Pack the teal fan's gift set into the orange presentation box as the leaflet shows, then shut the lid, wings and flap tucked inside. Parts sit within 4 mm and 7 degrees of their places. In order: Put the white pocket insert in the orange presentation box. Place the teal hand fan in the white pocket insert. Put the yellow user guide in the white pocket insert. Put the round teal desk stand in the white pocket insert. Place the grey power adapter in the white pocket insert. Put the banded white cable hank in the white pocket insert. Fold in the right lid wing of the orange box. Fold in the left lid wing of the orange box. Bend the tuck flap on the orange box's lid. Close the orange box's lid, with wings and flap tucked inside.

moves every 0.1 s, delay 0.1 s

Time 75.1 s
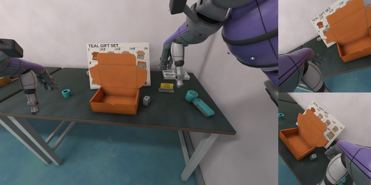C535 R520533320500600500478500598096t515488623i521606624m504606625r487607622e585530293 L426548311500600500522500402096t515512623i521394624m504394625r487393622e392552251 E488535

hold
R500499500
R500497500 L500501500
R500495500e502493498 Le500498497
R500493500e503489497 Le499496494
R500490499e503487496 Le499495493
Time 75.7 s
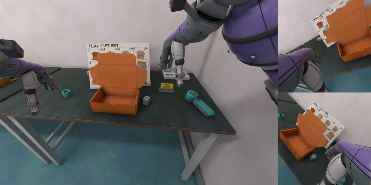C535 R520533320500600500478500598096t515488623i521606624m504606625r487607622e586529293 L426549312500600500522500402096t515512623i521394624m504394625r487393622e392552250 E488535

R500488499e501487497 Le500496493
R500485500e501484497 Le500494491
R500484500e501483496 L500501500e499493490
R500482500e502481496 Le499492489
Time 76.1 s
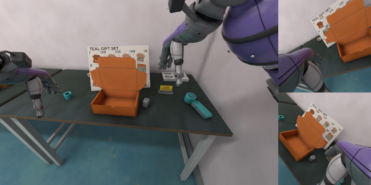C535 R520533322500600500478500598096t515488623i521606624m504606625r487607622e586528293 L426554313500600500522500402096t515512623i521394624m504394625r487393622e391555248 E488535

R500481500e501479496 Le499491489
R500479500e501478496 Le499489488
R500478500e501477496 Le499489488
R500477500e501477497 Le500489488
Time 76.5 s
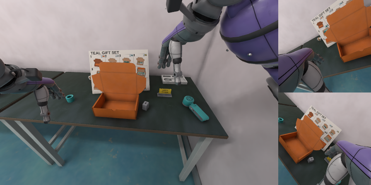C535 R520532323500600500478500598096t515488623i521606624m504606625r487607622e586527294 L425562315500600500521500402096t515512623i521394624m504394625r487393622e390559245 E488535

R500477500e501477497 Le500489488
R500476500e500476497 Le500488488
R500476500e501476497 Le500487488
R500476500501500500500e501476496 Le500487488
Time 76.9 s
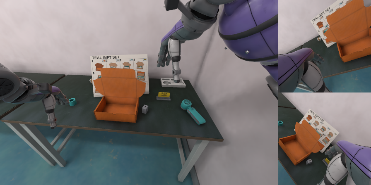C535 R519531325500600500478500598096t515488623i521606624m504606625r487607622e585526294 L425571317500600500521500402096t515512623i521394624m504394625r487393622e390563242 E488535

R500478500e501477496 Le500487489
R500478500e501477497 Le501487490
R500479500e501477496 Le501486490
R500481500e501479496 Le501486490
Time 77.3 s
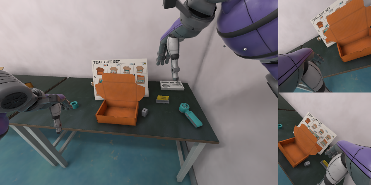C535 R519531327500600501478499598096t515488623i521606624m504606625r487607622e585525295 L424580319500600500522500402096t515512623i521394624m504394625r487393622e390566240 E488535

R500482501e502479496 Le502486490
R500484500e502481496 Le502486491
R500486500e501484496 L500500500e502488492
R500490500e501488497 L500500500e501491494
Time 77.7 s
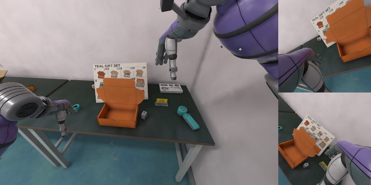C535 R518532330500600501478499598096t515488623i521606624m504606625r487607622e585526295 L424589321500600500521500402096t515512623i521394624m504394625r487393622e390569239 E488535

R500490500e501489498 L500498500e501493496
R500494500499500500500e500492498 Le501495497
R500496500e500495499
hold
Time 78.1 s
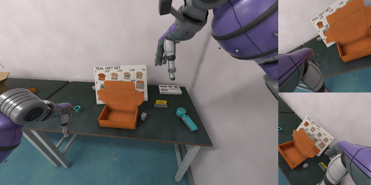C535 R518533331500600500478500598096t515488623i521606624m504606625r487607622e585526296 L423593322500600500522500402096t515512623i521394624m504394625r487393622e390571239 E488535

R500500501
hold
R500499500
hold
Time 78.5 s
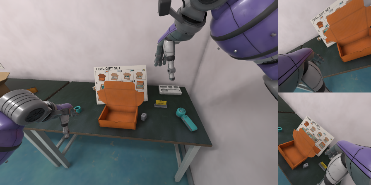C535 R518533331500600500478500598096t515488623i521606624m504606625r487607622e585527296 L423593322500600500522500402096t515512623i521394624m504394625r487393622e390571239 E488535

E500502
E501518
E502543
E503567
E504573
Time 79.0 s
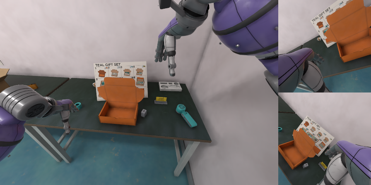C540 R518531332500600500479500598096t515488623i521606624m504606625r487607622e585524296 L424590324500600500521500402096t515512623i521394624m504394625r487393622e390569240 E488540

E503556
hold
hold
hold
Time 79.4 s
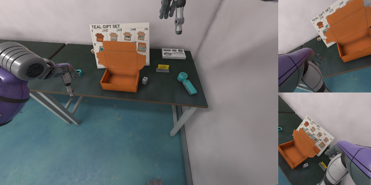C553 R520525335500600500480500598096t515488623i521606624m504606625r487607622e586519298 L425585328500600500520500402096t515512623i521394624m504394625r487393622e391563245 E489553

hold
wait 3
Ri499500500m500496500
Ri497500500m500476497r500484501
Ri496500500m501449480r500456492
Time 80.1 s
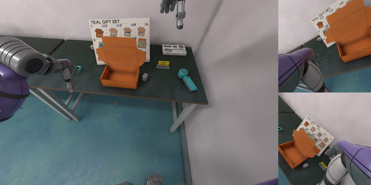C553 R520525335500600500480500598096t515488623i520606624m504599625r487604622e586519299 L425585328500600500520500402096t515512623i521394624m504394625r487393622e391563245 E489553

Ri495500500m502445456r502437465
Rm502465456r503451448
Rm501487472r502477457
hold
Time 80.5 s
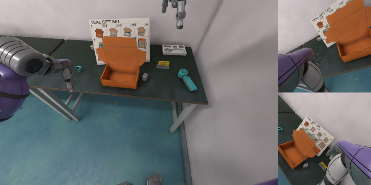C553 R520525335500600500480500598072t515488623i515605624m506545579r490539575e586519299 L425585328500600500520500402096t515512623i521394624m504394625r487393622e391563245 E489553

Rm500499495r500500492
Rr500501495
hold
R498501500500500501500
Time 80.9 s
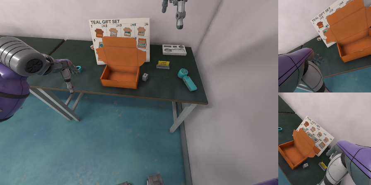C553 R520525335500600500480500598072t515488623i515605624m506544575r490540566e586519299 L425585328500600500520500402096t515512623i521394624m504394625r487393622e391563245 E489553

R495502499499501503500
R492503499497502505500e502499499
R489503498496502508500e501498499
R486504498495503510500e502500499
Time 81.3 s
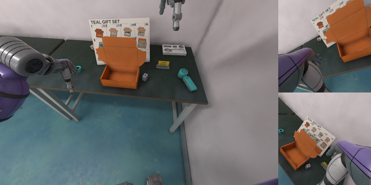C553 R517526335493600497482502598072t515488623i515605624m506544574r490540566e586519299 L425585328500600500520500402096t515512623i521394624m504394625r487393622e391563245 E489553

R483506497494504512500e502501499
R480506496492506514500e502500499
R478506494490507516500e502501499
R475506493487508519500e502502499
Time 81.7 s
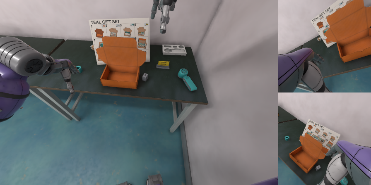C553 R508529333474596487489510599072t515488623i515605624m506544574r490540566e587519298 L425585328500600500520500402096t515512623i521394624m504394625r487393622e391563245 E489553

R473505492485510521500e503500498
R472504491482512522500e504502498
R472502491480513522500e502502499
R471501491477515524500e501501499
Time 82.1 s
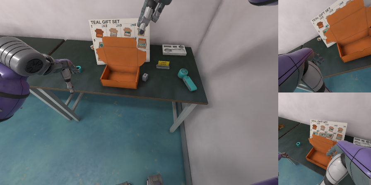C553 R495530328444578473498532595072t515488623i515605624m506544574r490540566e587519298 L425585328500600500520500402096t515512623i521394624m504394625r487393622e391563245 E489553

R471498492473517525500e503500498
R473495494469519525500e504502498
R475493496465520525500e503500498
R476492499461523526500e505501497
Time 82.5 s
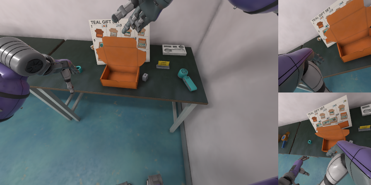C553 R482527325414538466503570572072t515488623i515605624m506544574r490540566e588519297 L425585328500600500520500402096t515512623i521394624m504394625r487393622e391563245 E489553

R479490504459524525500e505501497
R482491509455526525500e504504498
R487490514452526525500e503503498
R492493520448527525500e504501497
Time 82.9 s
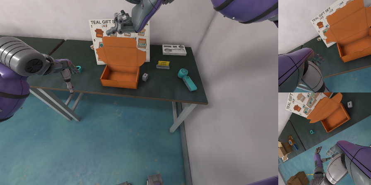C553 R474521330401490492489598518072t515488623i515605624m506544574r490540566e590520297 L425585328500600500520500402096t515512623i521394624m504394625r487393622e391563245 E489553

R497494526445527525500e504501497
R501499531444528525500e503502498
R506505535442528525500e503501498
R512509538440528527500
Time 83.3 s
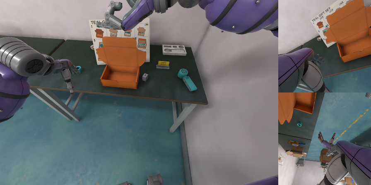C553 R475519344417472548450575456072t515488623i515605624m506544574r490540566e591520296 L425585328500600500520500402096t515512623i521394624m504394625r487393622e391563245 E489553

R518513540440528528500
R523521542440529530500
R528525542442530532500
R532530541444530533500
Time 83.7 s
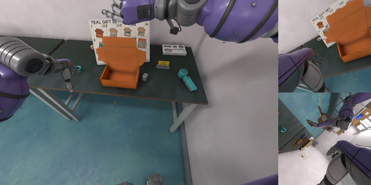C553 R485528363453504588412500453072t515488623i515605624m506544574r490540566e593521294 L425585328500600500520500402096t515512623i521394624m504394625r487393622e391563245 E489553

R537534538447531535500e504502497
R542538536450533537500e504501497
R546539531455534537500e505501496
R550543528458537539500e504501497
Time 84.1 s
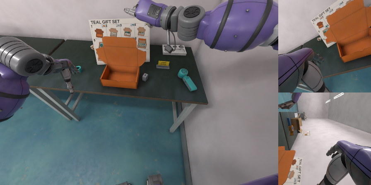C553 R503545377478552583422440517072t515488623i515605624m506544574r490540566e594522293 L425585328500600500520500402096t515512623i521394624m504394625r487393622e391563245 E489553

R551543523462539539500e501500499
R549544518464541539500e499499501
R546543513466542537500e495498504
R543544506469543534500e494500505
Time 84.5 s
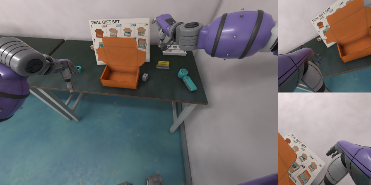C553 R523564384482579558487440579072t515488623i515605624m506544574r490540566e594522293 L425585328500600500520500402096t515512623i521394624m504394625r487393622e391563245 E489553

R543540500473544530500e493497505
R545541493476545526500e493498505
R546536488480545521500e496497503
R545534482482544517500e496499503
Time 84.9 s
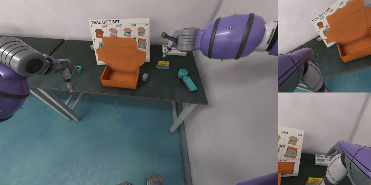C553 R542581381479589541557477579072t515488623i515605624m506544574r490540566e592522295 L425585328500600500520500402096t515512623i521394624m504394625r487393622e391563245 E489553

R543529478484542513500e496499503
R539525474486540510500e497498502
R533522471487537507500e496499503
R529517470488535504500e496500503
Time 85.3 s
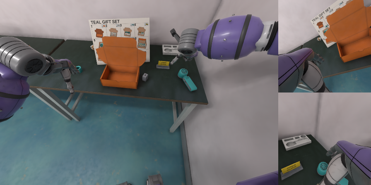C553 R559592370485593533593501537072t515488623i515605624m506544574r490540566e592521295 L425585328500600500520500402096t515512623i521394624m504394625r487393622e391563245 E489553

R527512471489532502500e497500502
R526507474490527499500e498499501
R525500478491521498500e501499499
R523496483492516497500e503501498
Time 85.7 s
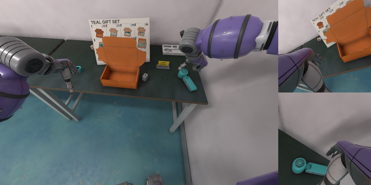C553 R570596359496597524600504497072t515488623i515605624m506544574r490540566e592522295 L425585328500600500520500402096t515512623i521394624m504394625r487393622e391563245 E489553

R520494487493512497500e503501498
R517493491494509498500e503501498
R513494494495506499500e503502498
R508497496497503499500
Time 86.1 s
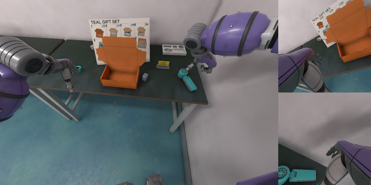C553 R578593354502599515599501483072t515488623i515605624m506544574r490540566e593522294 L425584328500600500520500402096t515512623i521394624m504394625r487393622e391563245 E489553

R504498498498501499500
hold
R500500500500500500500
hold
hold
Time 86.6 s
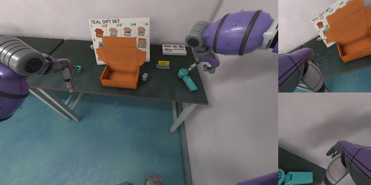C553 R579593353502599514598500482072t515488623i515605624m506544574r490540566e594522294 L425584328500600500520500402096t515512623i521394624m504394625r487393622e391563245 E489553

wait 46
B503500500
B510499501
B520497503
B531496505
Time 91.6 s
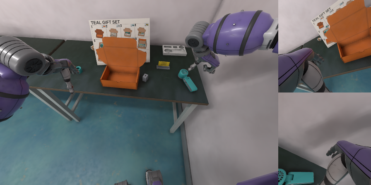C553 R579592354502599514598500482072t515488623i515605624m506544574r490540566e594522295 L425584328500600500520500402096t515512623i521394624m504394625r487393622e391563246 E489553

B540495506
B548494507
B555493508
B561492509
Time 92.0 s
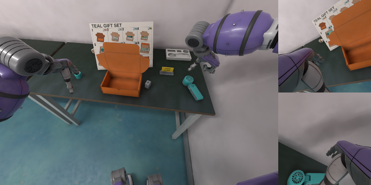C553 R579593354502599514598500482072t515488623i515605624m506544574r490540566e594522294 L425584328500600500520500402096t515512623i521394624m504394625r487393622e390563246 E489553

B566492509
B570492510
B572492511
B572491511
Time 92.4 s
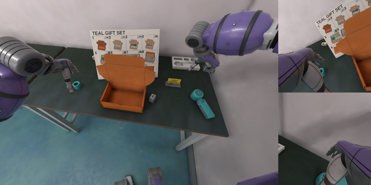C553 R579593353502599514598500482072t515488623i515605624m506544574r490540566e594522293 L425584328500600500520500402096t515512623i521394624m504394625r487393622e391563245 E489553

B572491510
B570491510
B568492510
B562492509
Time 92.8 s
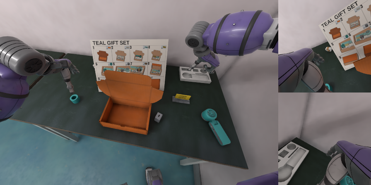C554 R579593353502599514598500482072t515488623i515605624m506544574r490540566e594522293 L425584328500600500520500402096t515512623i521394624m504394625r487393622e390563245 E489553

B557493508
B549494507
B541495506
B532496505
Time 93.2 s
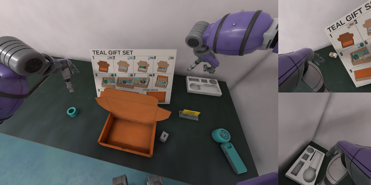C554 R579593353502599514598500482072t515488623i515605624m506544574r490540566e594522293 L425584328500600500520500402096t515512623i521394624m504394625r487393622e391563245 E489553

B523497503
B513498502
hold
hold
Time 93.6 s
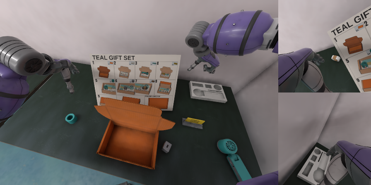C554 R579593353502599513598500482072t515488623i515605624m506544574r490540566e594522293 L425584328500600500520500402096t515512623i521394624m504394625r487393622e391563245 E489553

hold
hold
hold
hold
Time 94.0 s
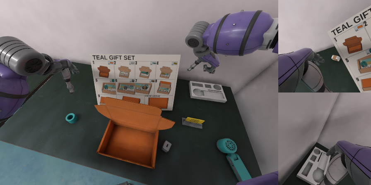C553 R579593353502599514598500482072t515488623i515605624m506544574r490540566e594522294 L425584328500600500520500402096t515512623i521394624m504394625r487393622e391563245 E489553

hold
hold
hold
hold
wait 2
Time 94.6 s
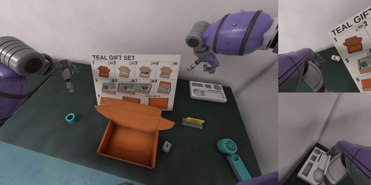C553 R579593353502599514598500482072t515488623i515605624m506544574r490540566e594522294 L425584328500600500520500402096t515512623i521394624m504394625r487393622e391563245 E489553

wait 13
R509501501t500502501i500492502
R520504502t500507502i500490502
R531517504t500512501i500491501
R537530505t500506501i500498500
R539541505t500508502i500491501m500500499r500500499
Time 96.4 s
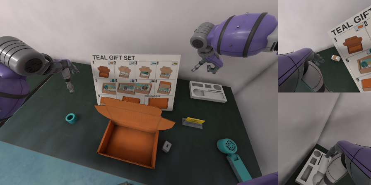C553 R588597355502599513598500482059t515496625i515595625m506544574r490540566e597525291 L425584328500600500520500402096t515512623i521394624m504394625r487393622e390563245 E489553

R539547504t500497500i500498500m500499500r501500500e501518498
R536547504t500499499i500499500e496519502
R531543504r500500501e494519503
R524534503t500501499
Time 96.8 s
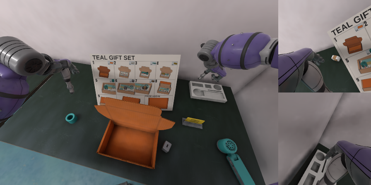C553 R603615356502599513598500482056t515497625i515593626m506543574r491540566e595533292 L425584328500600500520500402096t515512623i521394624m504394625r487393622e390563245 E489553

R516524502t500502500i500497500
R508511501t500514502i500485501m500500498r500500498
Rt500502500i500501500m500501500r500500499
Rr500500501
